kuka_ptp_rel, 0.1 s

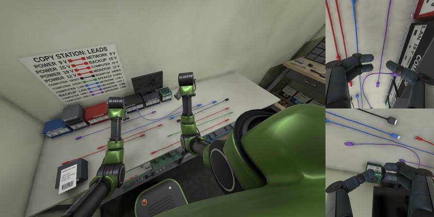R joints 16 24 118 -21 -103 -134, 583 -380 1045, 27 12 -95, -38 92 0, 19, tips 0 -19 130, 12 17 131, -12 17 131. L joints -21 27 93 -13 -80 -159, 648 24 947, 4 -5 -100, 100 2 4, 25, tips 0 22 130, 12 -20 131, -12 -20 131. Torso joints 600. Base. Head -24 50. Camera 105 -32 1601, 58 -26 -77, -41 -91 0

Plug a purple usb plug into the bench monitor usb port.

L: GRIP(24.9)
SET_base({forward 0.0, left -27.8, turn_left 0.03})
